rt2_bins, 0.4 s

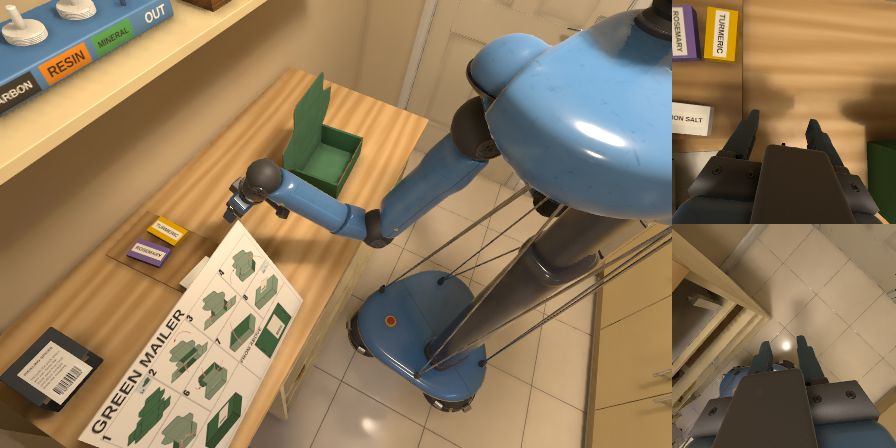R 432 -286 -9, 42 0 -91, 2 -100 1, 36. L 352 630 97, 41 23 -88, 52 -86 2, 68. Base. Camera -259 714 889, 48 -31 -82, -43 -90 9

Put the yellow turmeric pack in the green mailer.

0 128 128 128 128 128 128 156 150 211 120 127 132 138 71 128 128 128
